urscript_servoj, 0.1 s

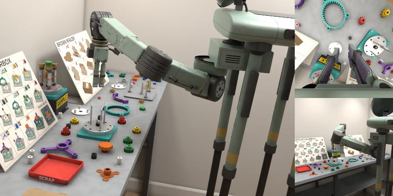R joints -52 108 72 107 67 101 100, 665 -38 154, 0 0 -100, -35 94 0, 26. Torso joints 576. Base. Camera 517 1472 600, -4 -95 -31, -99 1 10
servoj([-0.9155, 1.8889, 1.2545, 1.8647, 1.1691, 1.7615, 1.7415])
rq_move(200)
set_torso([0.576])
set_base([0.000, 0.000, 0.0000])

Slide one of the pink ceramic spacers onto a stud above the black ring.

servoj([-0.9174, 1.8888, 1.2531, 1.8657, 1.1686, 1.7615, 1.7419])
set_base([0.007, -0.038, -0.0558])
